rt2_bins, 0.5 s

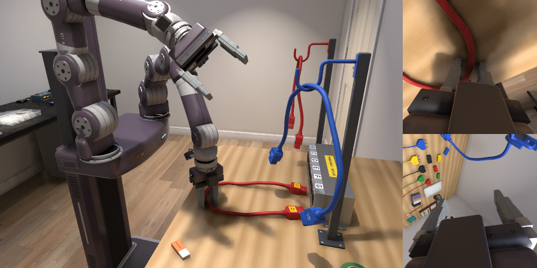R 474 -280 439, 79 -35 -51, 62 44 65, 94. L 387 -136 14, 1 0 -100, -71 -70 -1, 36. Base. Camera 604 -839 540, -29 88 -37, 95 30 -3

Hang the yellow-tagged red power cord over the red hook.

0 128 128 128 128 128 128 0 129 128 128 128 128 128 255 128 128 128
